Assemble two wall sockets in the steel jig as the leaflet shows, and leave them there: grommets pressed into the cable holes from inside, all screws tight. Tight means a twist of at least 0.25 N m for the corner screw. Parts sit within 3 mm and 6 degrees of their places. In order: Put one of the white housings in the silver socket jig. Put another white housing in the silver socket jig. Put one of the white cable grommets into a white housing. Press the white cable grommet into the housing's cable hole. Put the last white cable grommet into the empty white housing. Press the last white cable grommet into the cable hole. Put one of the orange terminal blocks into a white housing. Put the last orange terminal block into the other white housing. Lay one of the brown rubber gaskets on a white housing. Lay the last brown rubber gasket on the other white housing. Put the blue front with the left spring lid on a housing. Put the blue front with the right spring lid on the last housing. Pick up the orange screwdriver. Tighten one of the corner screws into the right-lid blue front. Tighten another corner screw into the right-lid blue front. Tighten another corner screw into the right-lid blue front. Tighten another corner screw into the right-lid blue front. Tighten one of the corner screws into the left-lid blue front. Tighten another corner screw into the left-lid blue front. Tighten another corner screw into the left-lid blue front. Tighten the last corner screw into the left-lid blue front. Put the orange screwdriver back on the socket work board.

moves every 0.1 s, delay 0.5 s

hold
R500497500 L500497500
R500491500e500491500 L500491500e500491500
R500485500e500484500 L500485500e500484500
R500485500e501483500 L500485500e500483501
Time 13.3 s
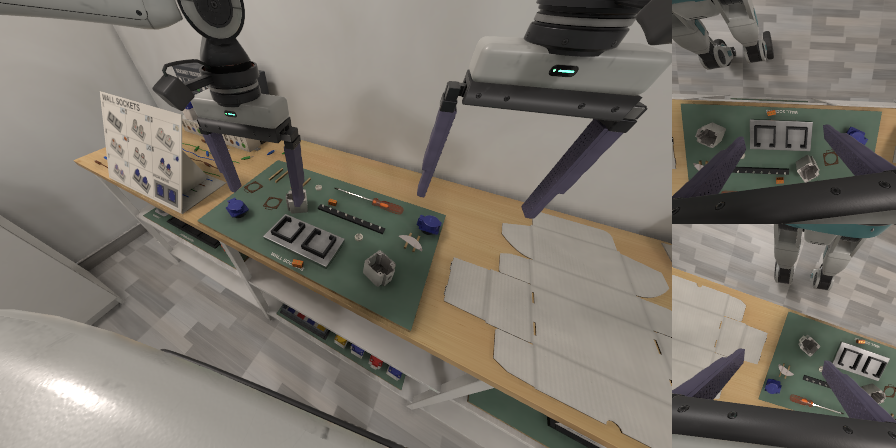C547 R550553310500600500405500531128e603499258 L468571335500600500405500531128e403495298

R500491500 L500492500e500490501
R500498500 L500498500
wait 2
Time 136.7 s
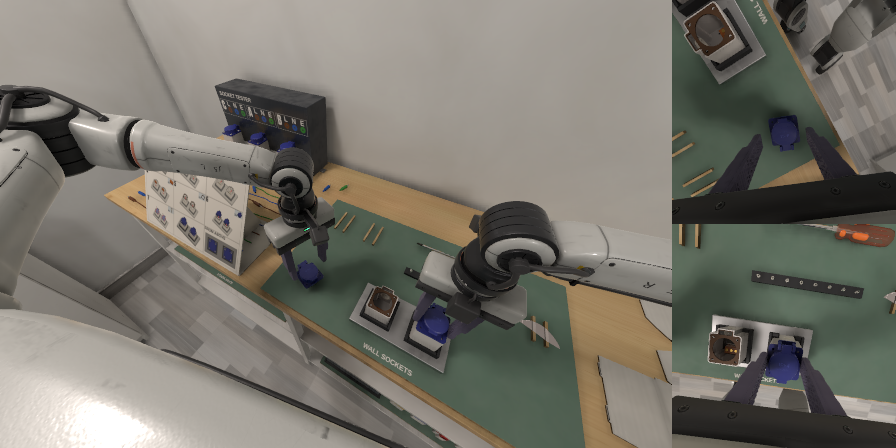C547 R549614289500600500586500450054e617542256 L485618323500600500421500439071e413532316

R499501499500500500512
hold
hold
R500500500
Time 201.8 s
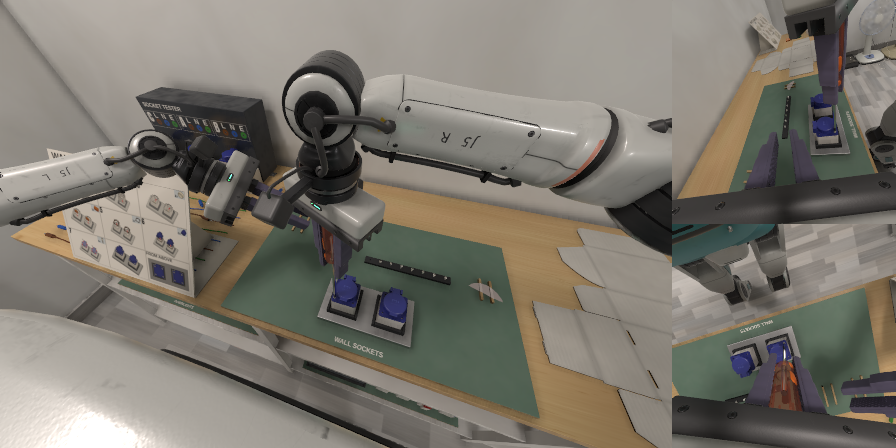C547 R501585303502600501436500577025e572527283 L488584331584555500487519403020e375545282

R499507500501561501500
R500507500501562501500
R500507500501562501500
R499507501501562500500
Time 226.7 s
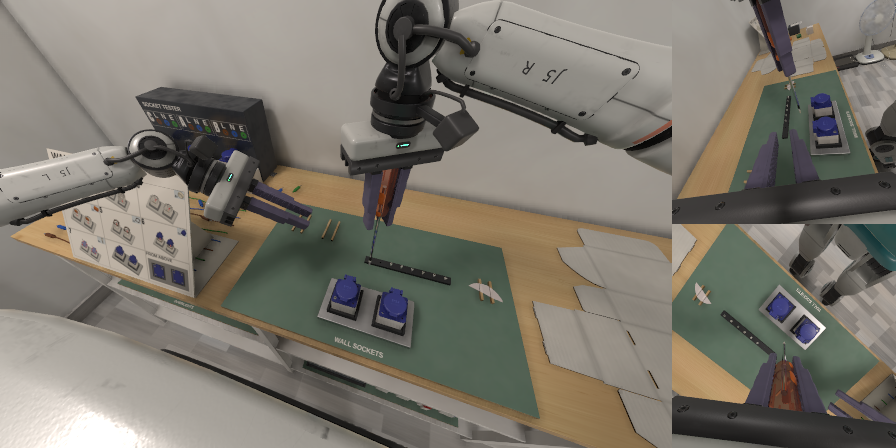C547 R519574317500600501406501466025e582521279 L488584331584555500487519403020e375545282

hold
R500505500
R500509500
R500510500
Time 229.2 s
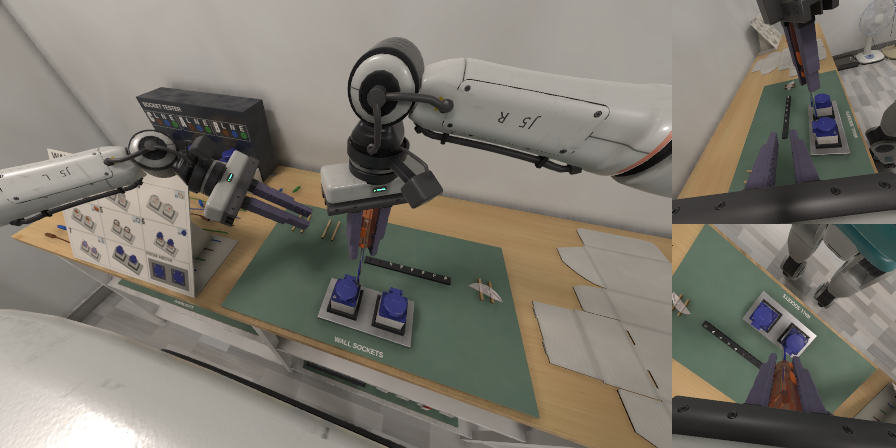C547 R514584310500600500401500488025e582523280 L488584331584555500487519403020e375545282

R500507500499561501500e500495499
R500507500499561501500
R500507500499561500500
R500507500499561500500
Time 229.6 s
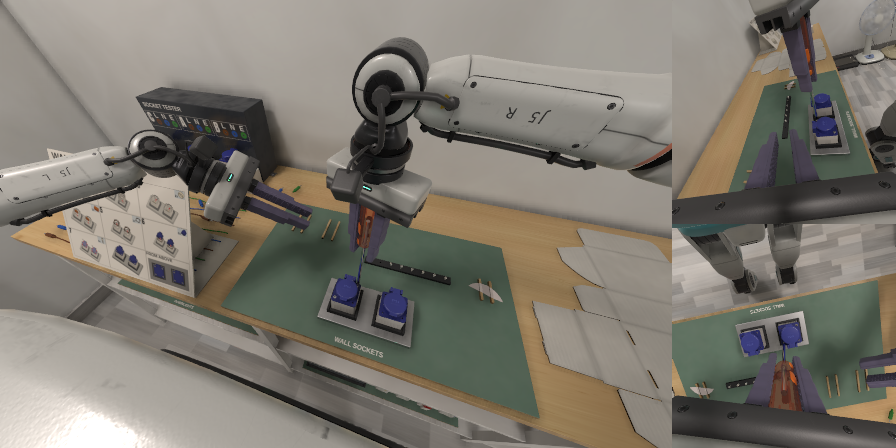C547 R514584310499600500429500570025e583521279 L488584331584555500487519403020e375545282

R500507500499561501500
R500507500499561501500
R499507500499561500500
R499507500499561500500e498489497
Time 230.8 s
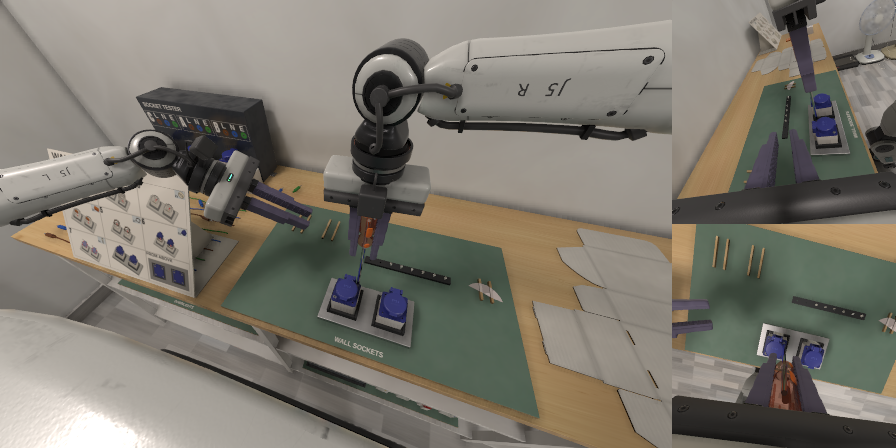C547 R514584310499600499594501467025e581509276 L488584331584555500487519403020e375545282

hold
hold
R499503500500501500500
R498500500500497499500
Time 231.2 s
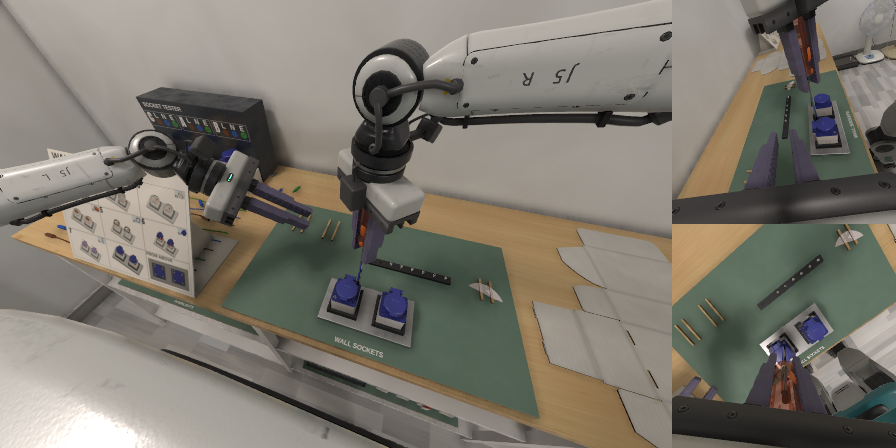C547 R514584310499600500539500408025e579503274 L488584331584555500487519403020e375545282

R499500500501476499500
R500500499501453500500
R500499499500442500500
R500500500500441500500
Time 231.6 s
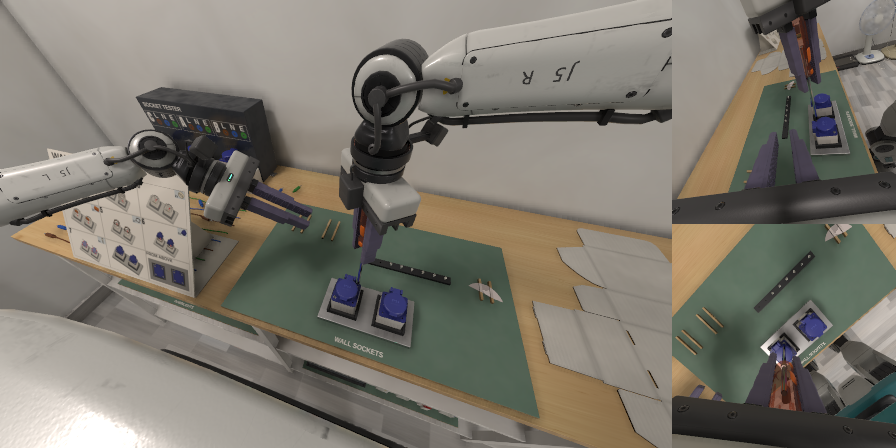C547 R514584310499600500535500406025e579503274 L488584331584555500487519403020e375545282

R500500501500441500500
R500500500500441500500e502509503
R500500500500441500500
R500500500500441500500
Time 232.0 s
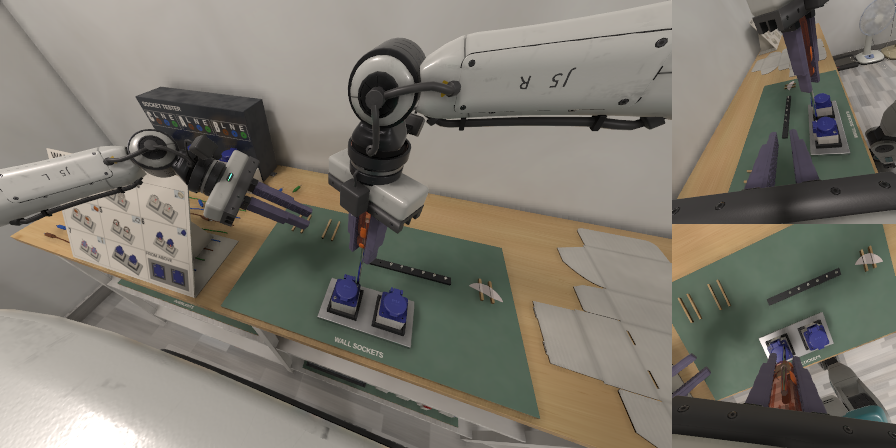C547 R514584309500600500574500432025e579505274 L488584331584555500487519403020e375545282

R500500500500441500500
R500500500500440500500
R500500500500440500500
R500500500499441500500
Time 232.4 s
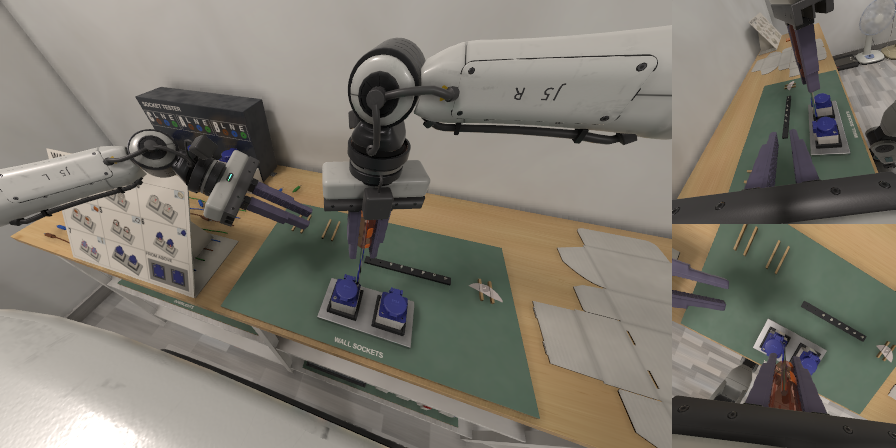C547 R514584309500600500599500515025e581510276 L488584331584555500487519403020e375545282

R500500500499441500500
R499500500500440500500
R500500499500440501500
R500500499500441500500e501506501
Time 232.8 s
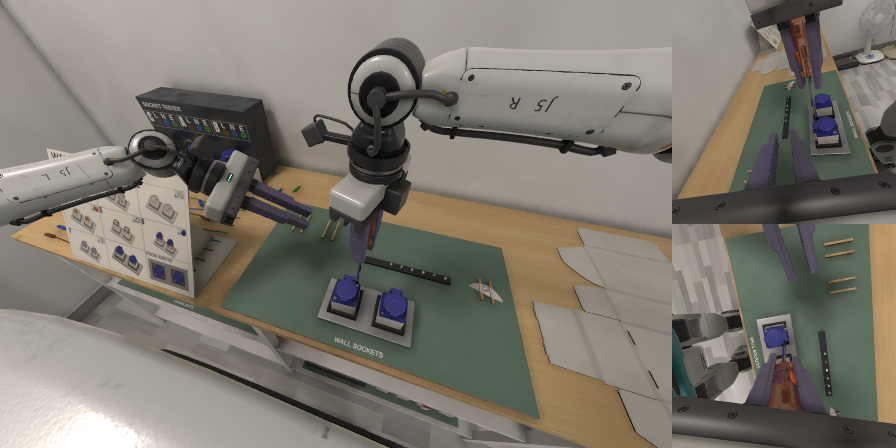C547 R514584310500600500549500587025e582515277 L488584331584555500487519403020e375545282

R500500499499441500500
R499500500499440500500
R499500500499440500500
R500500500500441500500
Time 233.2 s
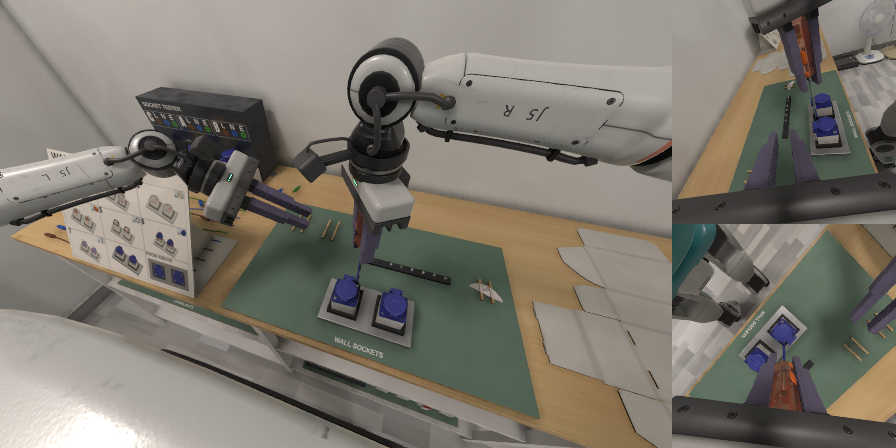C547 R514584310500600500463500593025e582519278 L488584331584555500487519403020e375545282

R500500500500441501500
R500501500500445501500
R500504500500465500500
R500506500500491500500
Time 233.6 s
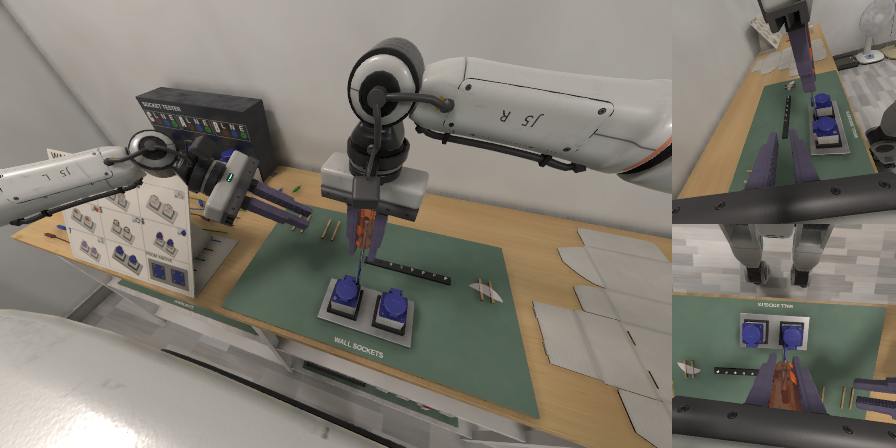C547 R514584310500600500404500528025e582522279 L488584331584555500487519403020e375545282

R500507499500523500500e502498499
R500508499499548500500
R501507500499559500500
R501507500498560501500
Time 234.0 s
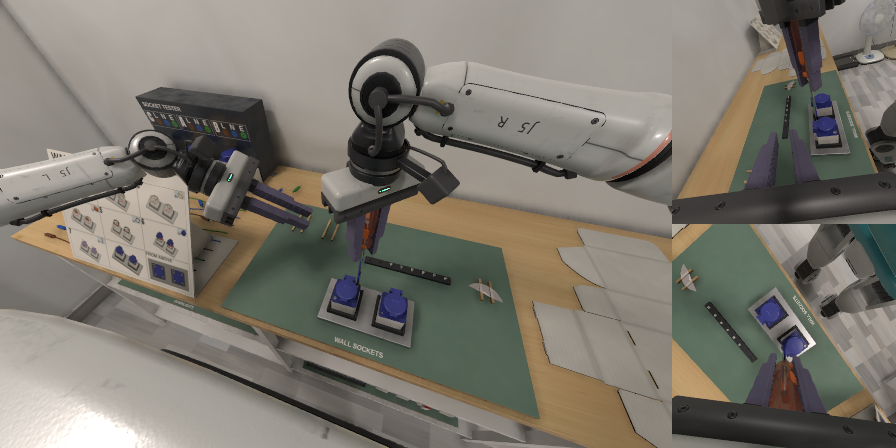C547 R514584310500600500414500449025e582525279 L488584331584555500487519403020e375545282

R501507500498561501500
R501507500499561500500
R500507500499561500500
R500507500499561500500
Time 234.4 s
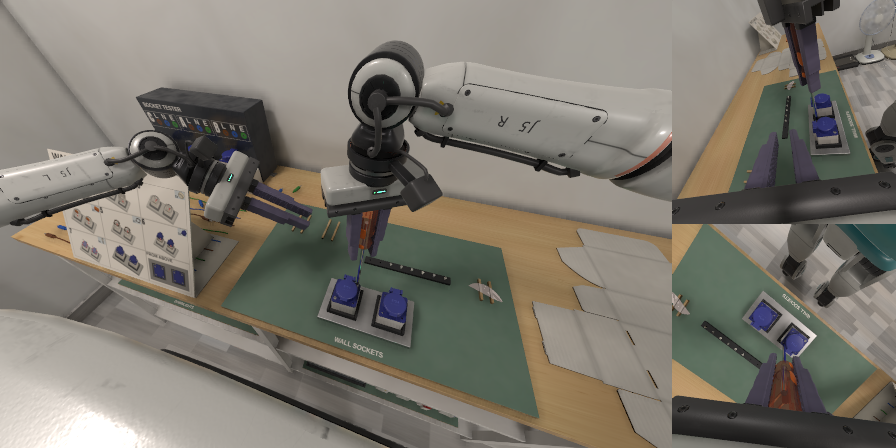C547 R514584310500600500401500489025e582524280 L488584331584555500487519403020e375545282

R500508500499561500500e501494498
R500508500499562500500e501493498
R500508500498562500500e501494498
R500508500498561500500
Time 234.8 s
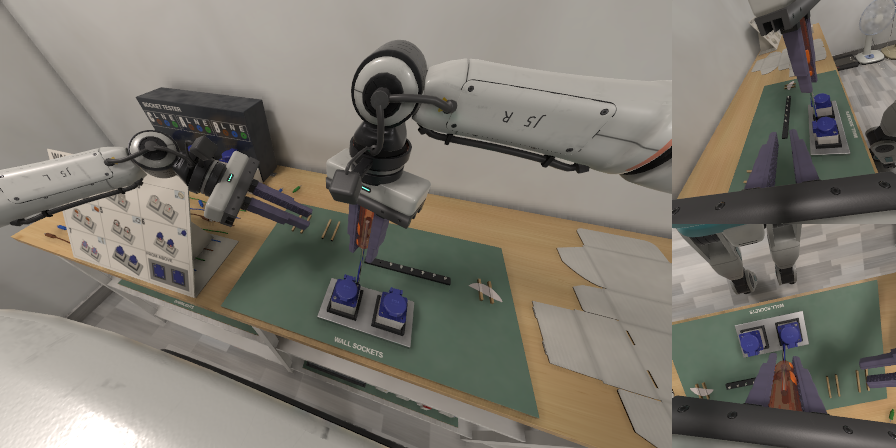C547 R514584310499600500429500571025e583522279 L488584331584555500487519403020e375545282

R500508500499561500500
R500508500499562500500
R500508500499562500500
R499508500499562500500
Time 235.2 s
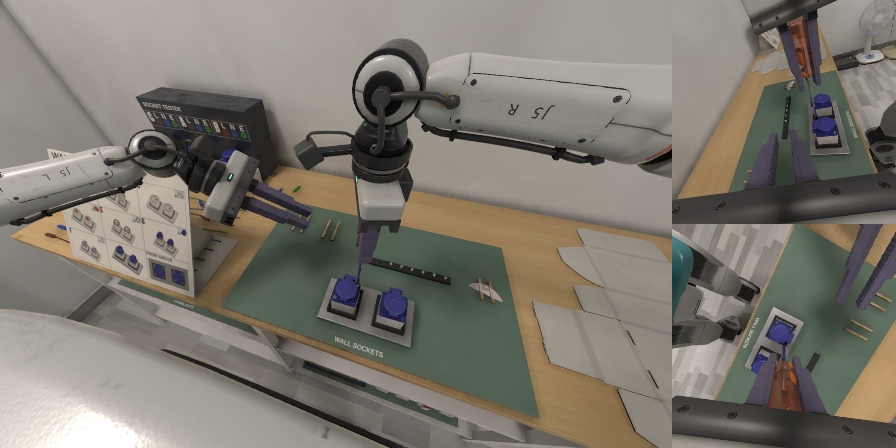C547 R514584310499600500511500599025e583519278 L488584331584555500487519403020e375545282

R500508500499562500500
R500508500499562500500
R500508500499561500500
R500508500499561500500
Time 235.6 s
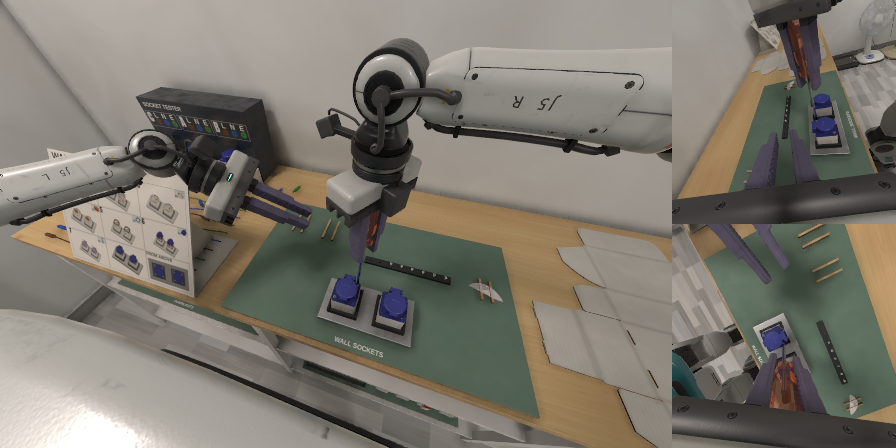C547 R514584310499600500585501553025e582515277 L488584331584555500487519403020e375545282

R500508500499562500500e497488496
R500508500499558500500e496487496
R500508500499537500500
hold
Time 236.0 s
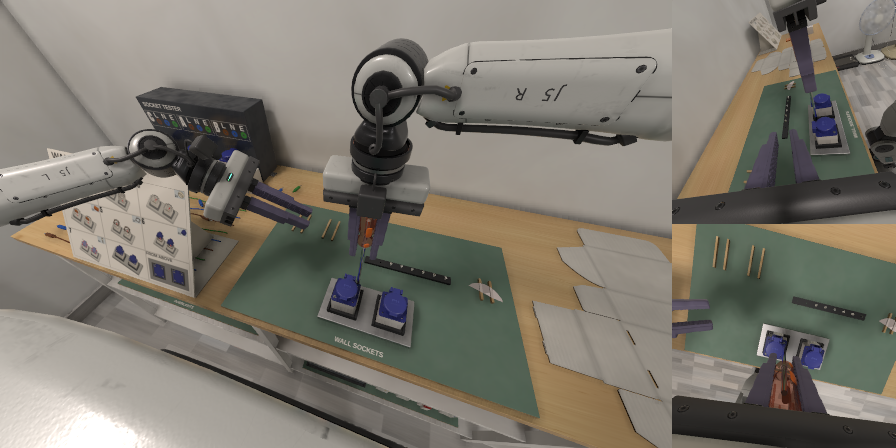C547 R514584310499600500594501467025e581511276 L488584331584555500487519403020e375545282

hold
hold
R500504500500502500500
R499500499500498500500
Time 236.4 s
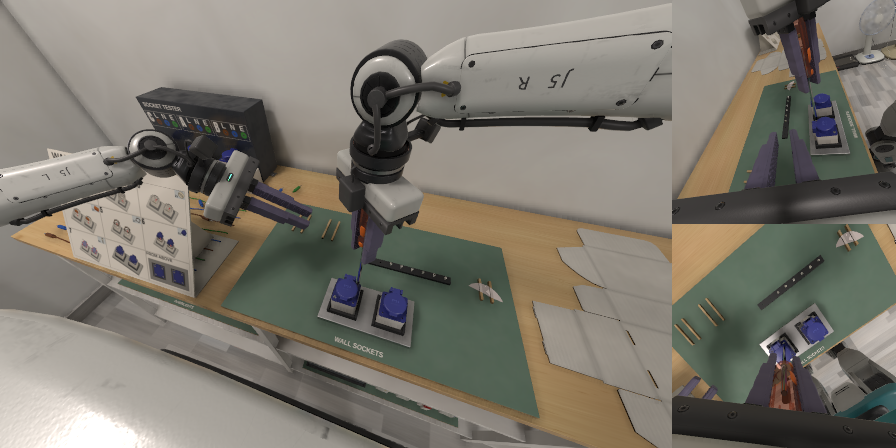C547 R514584310499600500540500408025e580505275 L488584331584555500487519403020e375545282

R499500500500477500500
R499500500500454500500
R500500500500443500500
R500500500501441500500
R500499500501441500500
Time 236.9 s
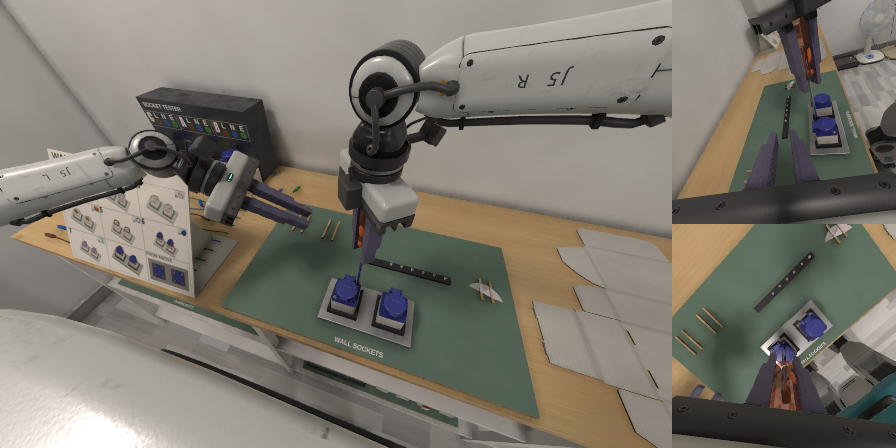C547 R514584310500600500535500407025e579504274 L488584331584555500487519403020e375545282

R500499500500440500500
R500500500500440500500
R500500500500441500500
R500500500500441501500
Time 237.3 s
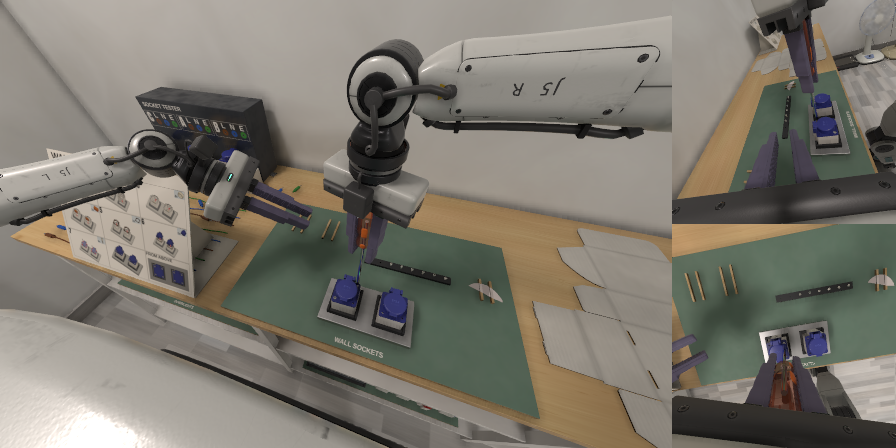C547 R514584310500600500587500450025e580508275 L488584331584555500487519403020e375545282

R500501500500440501500
R500500500500440500500e500507502
R499500500500441500500
R499500500500441500500
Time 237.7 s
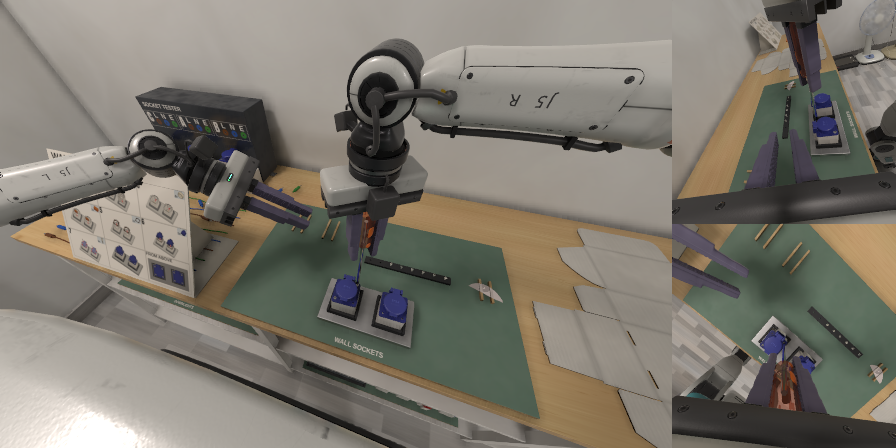C547 R514584309500600500593500537025e581513277 L488584331584555500487519403020e375545282

R500500499500440500500
R500500499499440500500
R500500500499441500500
R500500500499441501500
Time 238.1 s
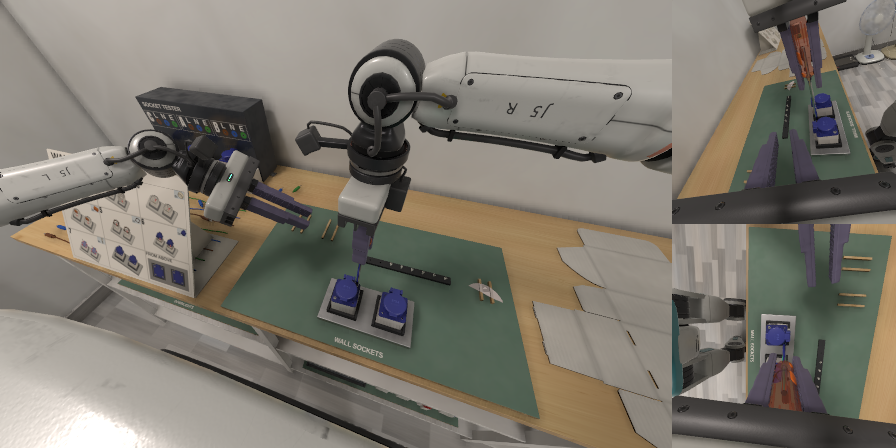C547 R514584310500600500529500596025e582517278 L488584331584555500487519403020e375545282

R500500500500440501500
R500500500500440500500
R499500500500441500500
R500500500500441500500e501503500
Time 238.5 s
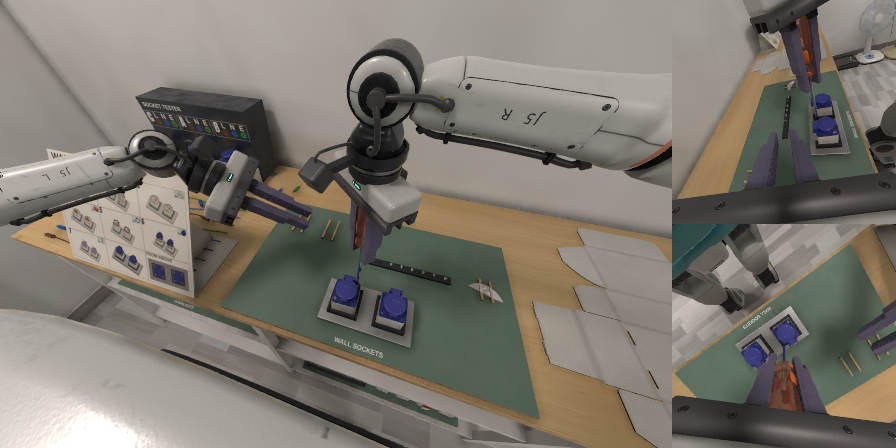C547 R514584310500600500443500582025e582521279 L488584331584555500487519403020e375545282

R500501500500445500500
R500504499500465500500
R500507499499491500500
R500507499499523500500
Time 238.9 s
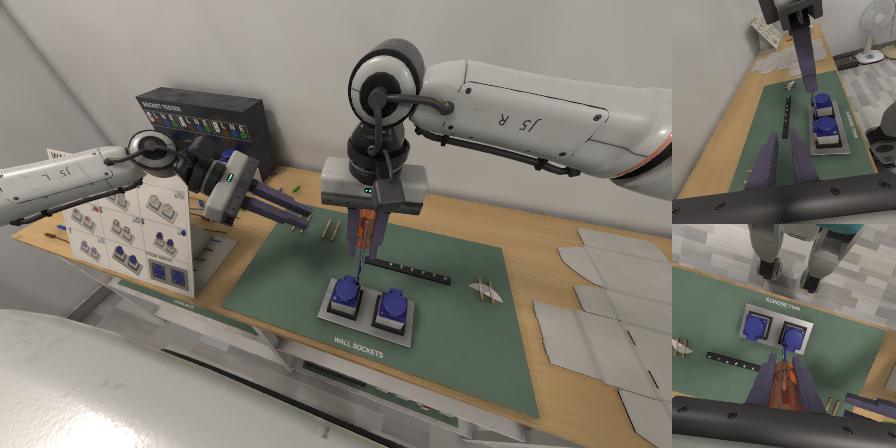C547 R514584310500600500400500506025e582524279 L488584331584555500487519403020e375545282

R500507499499548500500
R501508500498559501500
R501508500498561501500
R501508500498562501500
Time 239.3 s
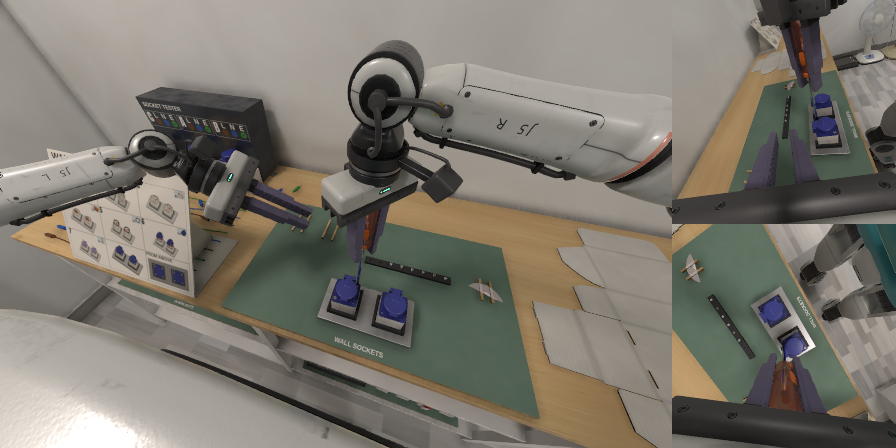C547 R514584310500600501416500446025e582526280 L488584331584555500487519403020e375545282

R501508499498562501500
R500508499498562501500e503495498
R500508499498561500500
R500508500498561500500
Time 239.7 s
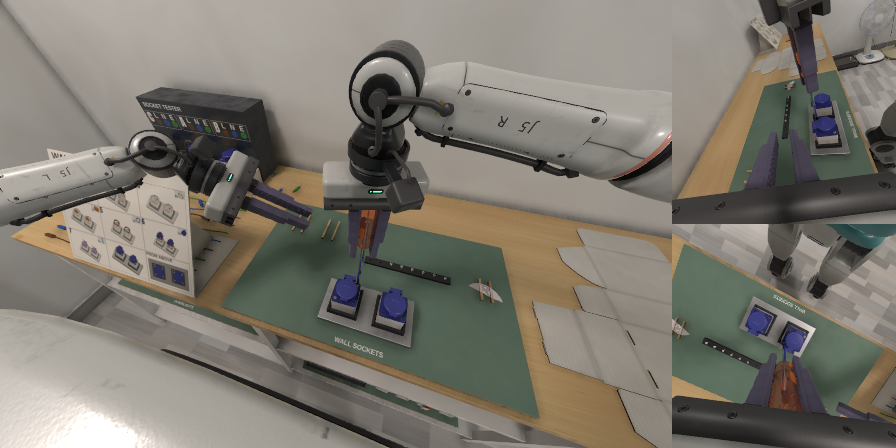C547 R514584310500600500401500510025e582525280 L488584331584555500487519403020e375545282

R500508500498562501500
R500508499499562501500
R499508499499562500500
R499508500499561500500
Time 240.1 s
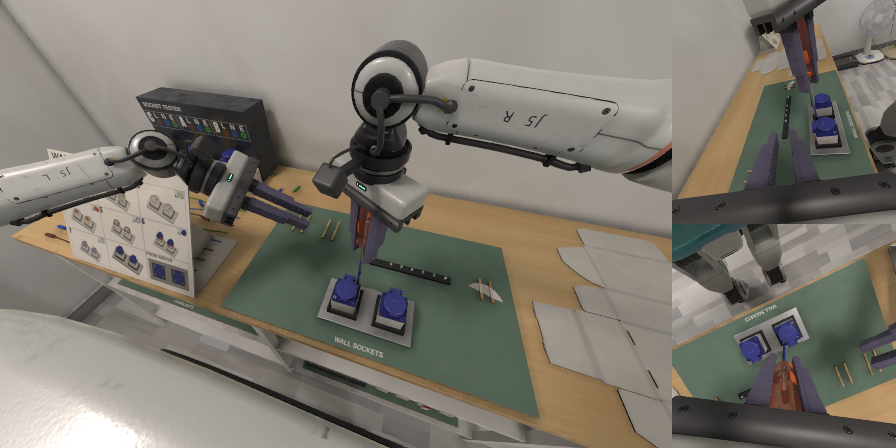C547 R514584310499600500446500584025e583522279 L488584331584555500487519403020e375545282

R500507500499561501500
R500507500499562501500
R500508500499562501500
R500508500499562500500
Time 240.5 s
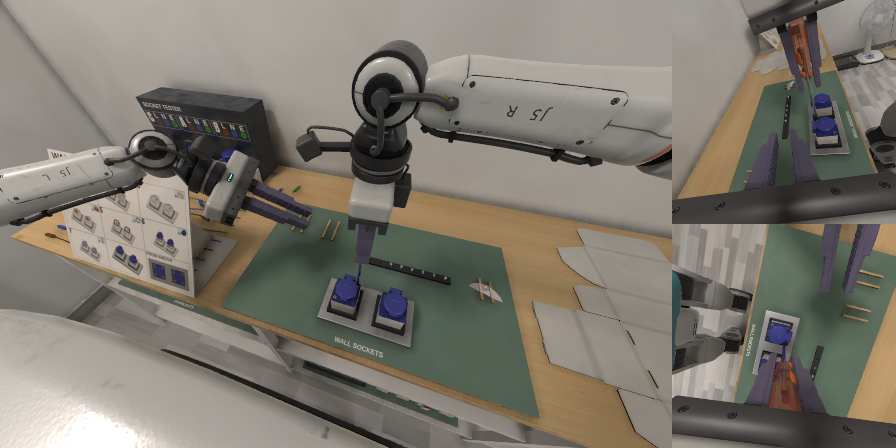C547 R514584310499600500533500594025e583519278 L488584331584555500487519403020e375545282

R500508500499562500500e499490497
R500507500499561500500e498489497
R500508500499561500500e498490497
R500508500499562500500
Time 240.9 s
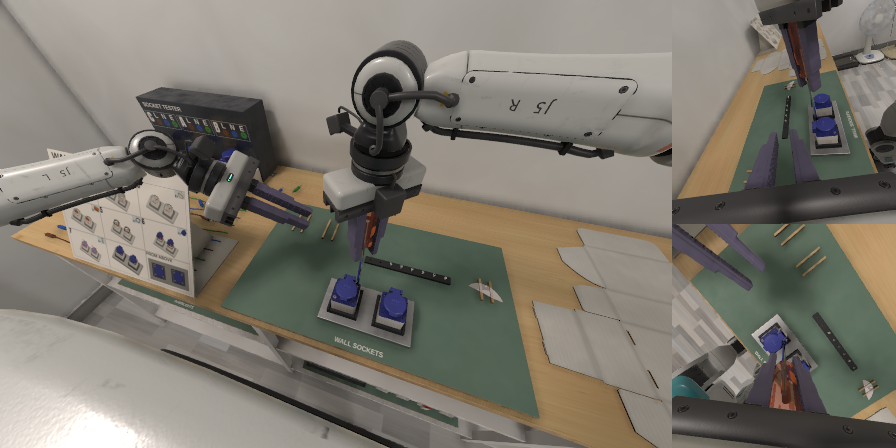C547 R514584310499600500594501533025e582516278 L488584331584555500487519403020e375545282

R500507500499558500500
R500507500499537500500
hold
hold
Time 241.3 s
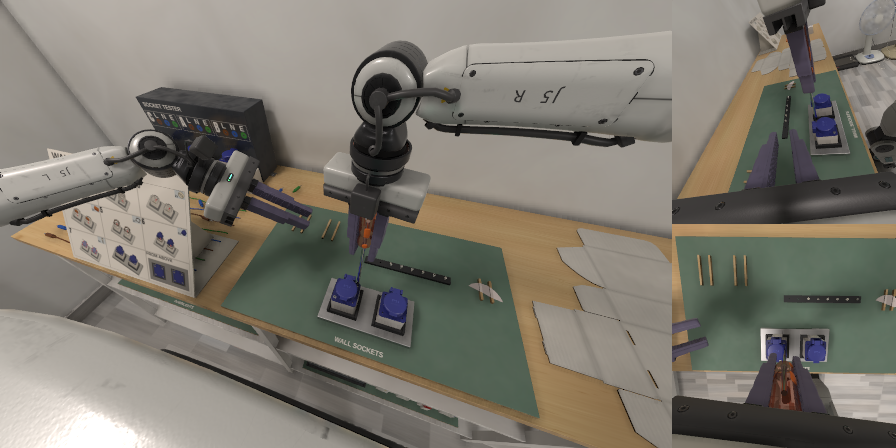C547 R514584310499600500585501447025e581511276 L488584331584555500487519403020e375545282

R501507500
hold
R500504500500502500500
R499500499500498499500
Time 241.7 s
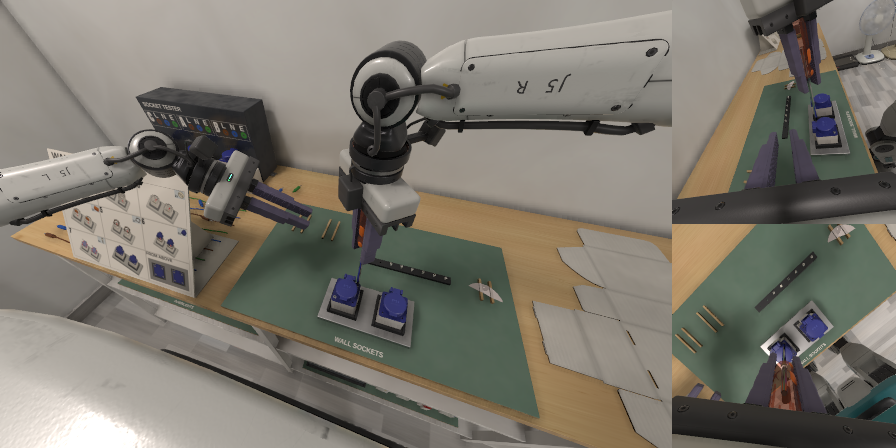C547 R514584310499600500536500407025e580506275 L488584331584555500487519403020e375545282

R499500500500477499500
R499500500500454500500
R500499500500443500500
R500499500500441500500
R500500500500441500500
R500501500500441500500
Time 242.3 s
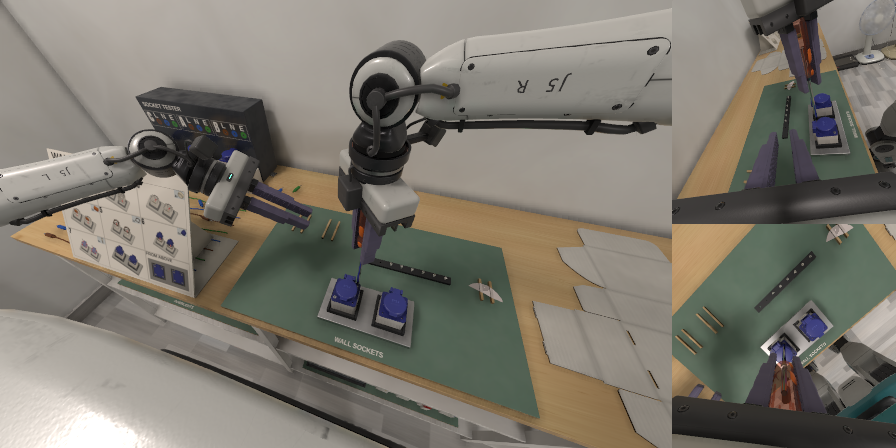C547 R514584310500600500537500407025e580506275 L488584331584555500487519403020e375545282

R500500500500440501500
R500500500500440501500
R500500500500441501500
R500500500500441500500
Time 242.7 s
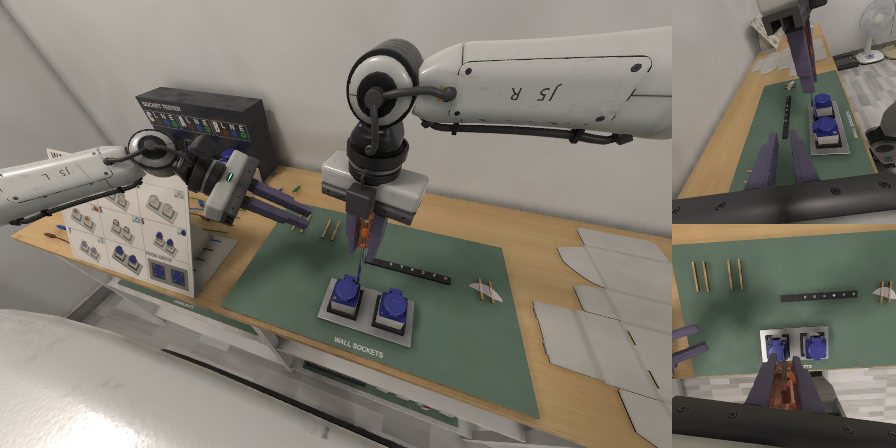C547 R514584310500600500592500460025e581511276 L488584331584555500487519403020e375545282

R500500500500440500500e501505501
R499500500500440501500
R500500500500441501500
R500500499500441500500
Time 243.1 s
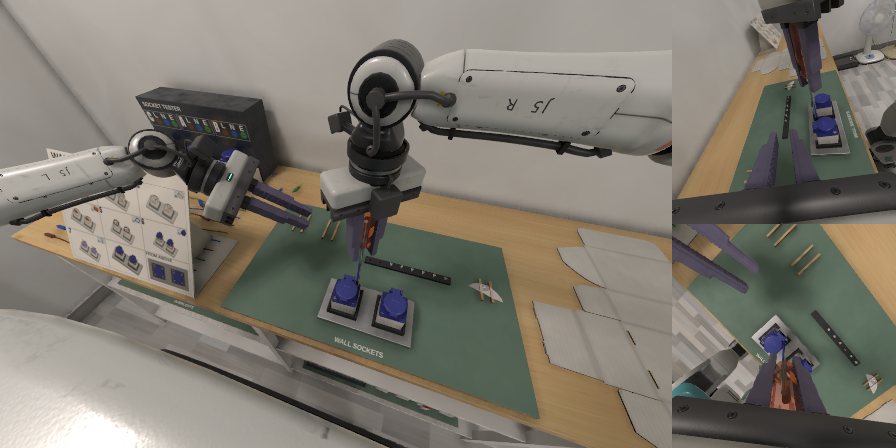C547 R514584310500600500588500547025e582516278 L488584331584555500487519403020e375545282

R499500499500441500500
R499500500500440500500
R500500500499440500500
R500500500499441500500
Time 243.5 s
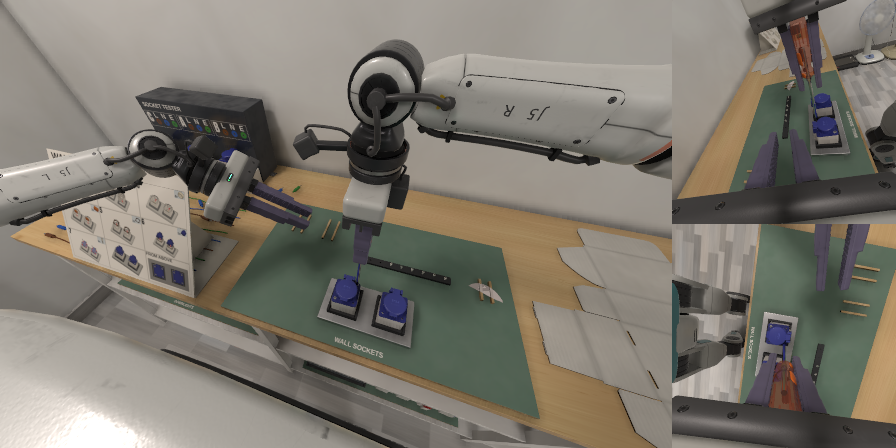C547 R514584310500600500518500598025e582519278 L488584331584555500487519403020e375545282

R500500500500441500500
R500500499500440500500
R500500500500440500500
R500501500500445500500
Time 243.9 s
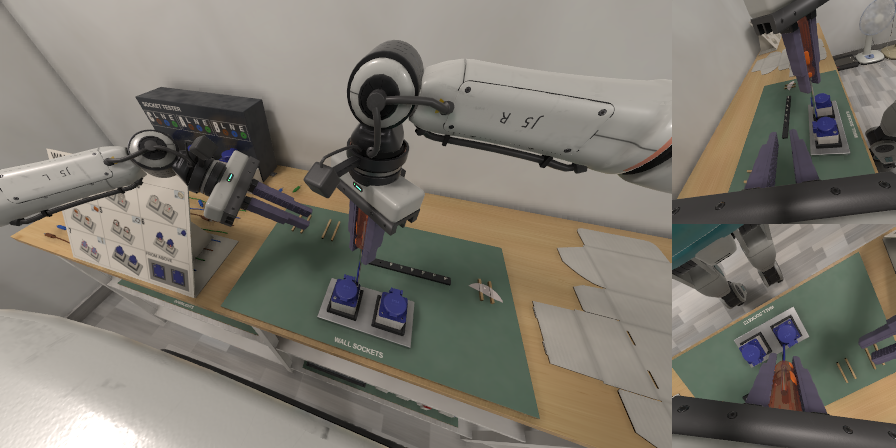C547 R514584310500600500434500575025e582522279 L488584331584555500487519403020e375545282

R500504500500466500500
R500506500499492500500
R500507500499523500500
R500507499499547500500
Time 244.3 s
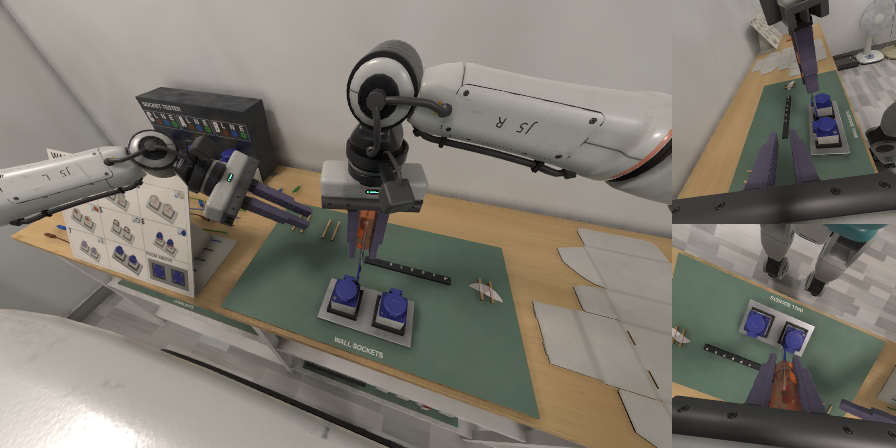C547 R514584310500600500400500495025e582525280 L488584331584555500487519403020e375545282

R501507499499558501500e502497499
R501507500499561501500e504497498
R501507500498562501500e502498499
R501507500498562501500
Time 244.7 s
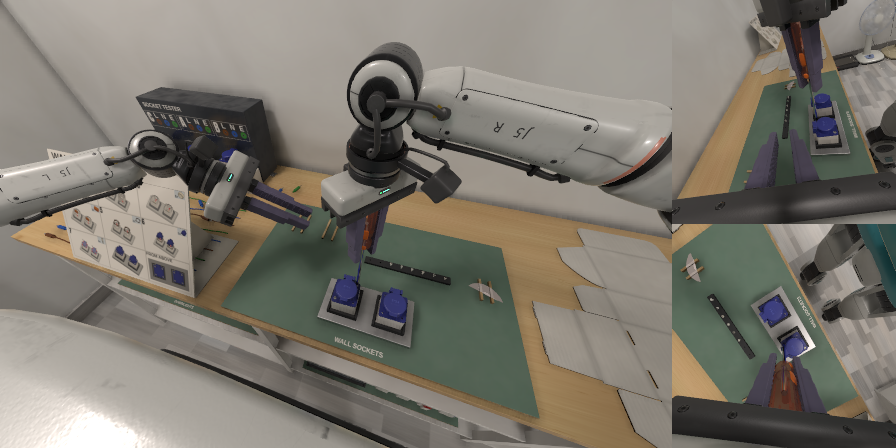C547 R514585310500600500415500447025e582527280 L488584331584555500487519403020e375545282

R500507499499562501500
R500507499499562500500
R500507500498561500500
R500507500498561501500
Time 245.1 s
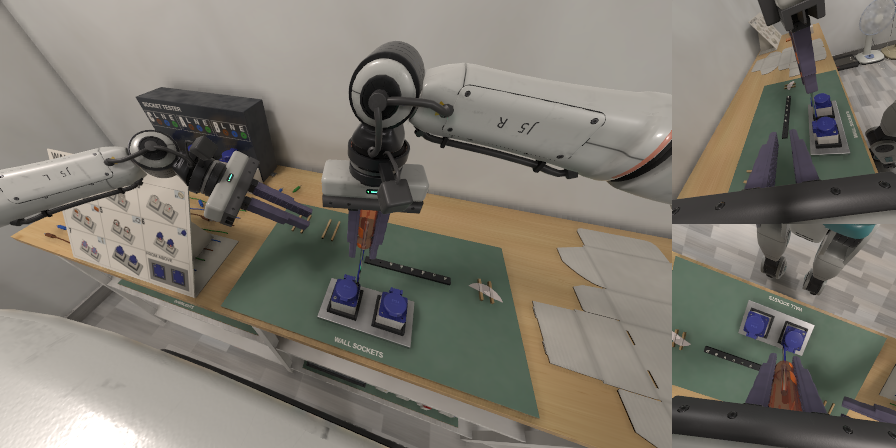C547 R514584310500600500402500521025e582525280 L488584331584555500487519403020e375545282

R500507499499562501500
R500507499499562500500
R499507500498562500500
R499507500498562500500
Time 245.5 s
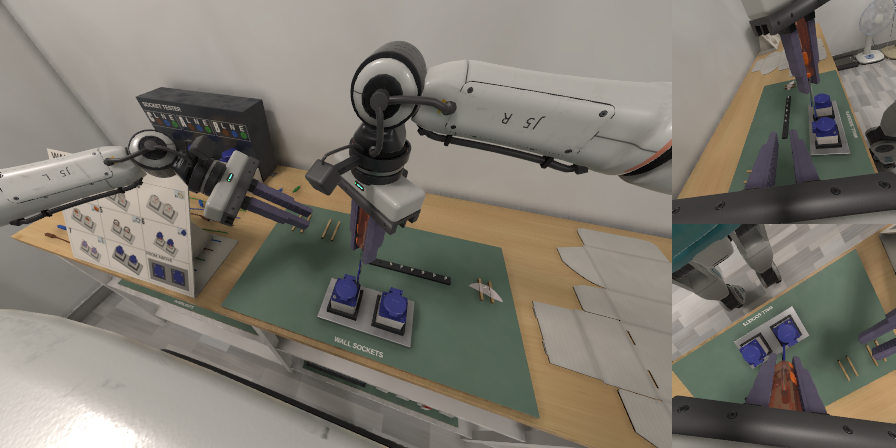C547 R514584310500600500456500590025e583522279 L488584331584555500487519403020e375545282

R500507500499562500500
R500507500499561501500e502492497
R500507500499561501500
R500507500499562500500
